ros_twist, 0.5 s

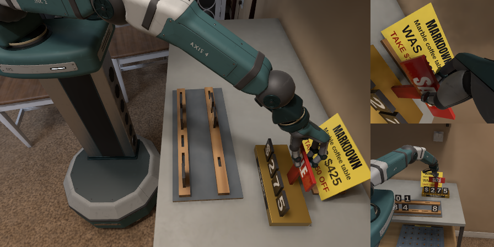R 359 730 129, 35 -1 -94, -7 100 -4, 3, tips 15 37 125, 21 56 125, 4 55 125. Base. Camera 667 454 663, -64 -3 -77, 0 100 -4

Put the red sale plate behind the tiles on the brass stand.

twist: {linear: {x: -0.002, y: 0.002, z: -0.011}, angular: {x: 0.00, y: 0.00, z: 0.00}}
gripper: {position: 0.000}
thumb: {thumb_x: 0.000, thumb_y: 0.000, thumb_z: 0.000}
index: {index_x: 0.000, index_y: 0.000, index_z: 0.000}
middle: {middle_x: 0.000, middle_y: 0.000, middle_z: 0.000}
cmd_vel: {linear: {x: 0.000, y: 0.000}, angular: {z: 0.000}}
